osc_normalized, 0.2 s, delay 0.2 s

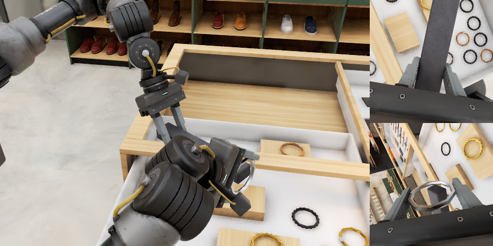R 657 159 299, 49 64 -59, -28 -52 -80, 75. L 485 332 253, 39 -27 -88, -57 -82 0, 43. Camera 643 -382 788, -15 81 -56, 98 18 -1

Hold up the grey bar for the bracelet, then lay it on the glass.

[0.018, 0.027, -0.032, 0.000, 0.000, 0.000, -0.19, 0.000, 0.000, 0.000, 0.000, 0.000, 0.000, 0.40]
